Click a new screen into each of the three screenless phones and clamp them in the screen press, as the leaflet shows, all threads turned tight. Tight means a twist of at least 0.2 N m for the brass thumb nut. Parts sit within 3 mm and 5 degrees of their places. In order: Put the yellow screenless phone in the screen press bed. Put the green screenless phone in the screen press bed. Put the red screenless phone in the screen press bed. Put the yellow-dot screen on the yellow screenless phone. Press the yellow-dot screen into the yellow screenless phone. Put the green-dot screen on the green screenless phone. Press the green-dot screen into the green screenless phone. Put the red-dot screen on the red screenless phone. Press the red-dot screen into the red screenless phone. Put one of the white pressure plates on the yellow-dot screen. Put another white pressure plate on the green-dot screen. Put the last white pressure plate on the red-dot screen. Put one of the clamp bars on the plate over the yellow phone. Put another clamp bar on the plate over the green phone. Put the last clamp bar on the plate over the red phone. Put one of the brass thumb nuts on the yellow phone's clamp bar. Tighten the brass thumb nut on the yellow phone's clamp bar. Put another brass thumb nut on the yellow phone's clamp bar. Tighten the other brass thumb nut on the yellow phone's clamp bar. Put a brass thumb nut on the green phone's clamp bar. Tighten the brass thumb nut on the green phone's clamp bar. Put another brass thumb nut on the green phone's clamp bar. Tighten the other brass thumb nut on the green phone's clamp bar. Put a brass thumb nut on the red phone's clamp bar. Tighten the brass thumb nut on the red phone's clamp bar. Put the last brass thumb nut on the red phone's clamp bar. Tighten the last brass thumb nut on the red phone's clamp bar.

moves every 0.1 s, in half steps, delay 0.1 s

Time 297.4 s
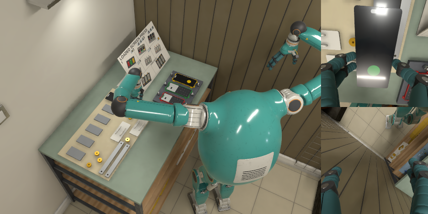C553 R667779538500600500403500477126t500425646i512574647m488574647e726746500 L472843526500600500544500590068t500543646i512458647m488457647e458768458

L599496575
L598496577
L596496576
L597498574e544526598
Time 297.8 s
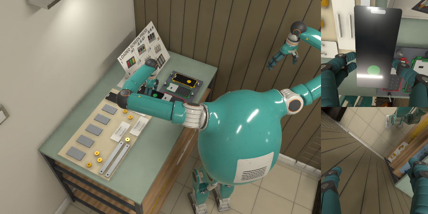C553 R667779538500600500403500477126t500425646i512574647m488574647e726746500 L493842543500600499544501590068t500543646i512457647m488457647e463777479

L597502574502500501500
L592506570
L582512562
L570514554
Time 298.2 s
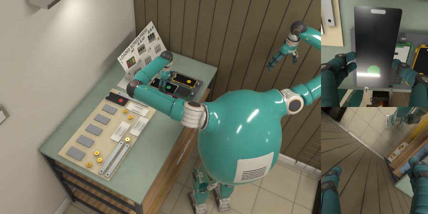C553 R668779538500600500403500477126t500425646i512574647m488574647e726746499 L514843559500600500544500590068t500543646i512458647m488457647e475782499

L555518542
L542520532
L527514520
L512506508
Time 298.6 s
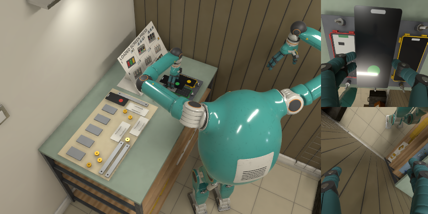C553 R668779538500600500403500477126t500425646i512574647m488574647e726746499 L525847568500600500544500590068t500543646i512458647m488457647e483785507

hold
hold
hold
L513510492
